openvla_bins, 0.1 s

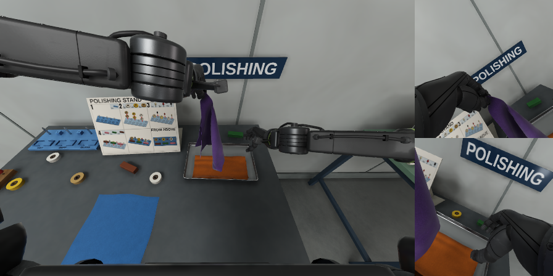R 159 22 553, -34 55 76, 4 -80 60, 46, tips 13 10 104, 18 69 106, 3 69 105, -10 69 102, -23 70 92. L -14 -117 375, 19 34 92, -3 94 -34, 0, tips 13 -39 104, 19 -46 107, 4 -37 104, -11 -38 102, -23 -40 91. Base. Head 0 48. Camera 628, 0 -67 -74

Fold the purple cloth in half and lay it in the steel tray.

128 129 127 128 127 129 146 128 128 128 128 128 128 128 128 128 128 128 128 128 128 128 128 128 128 128 128 128 0 128 128 128 128 128 128 128 128 128 128 128 128 128 128 128 128 128 128 128 128
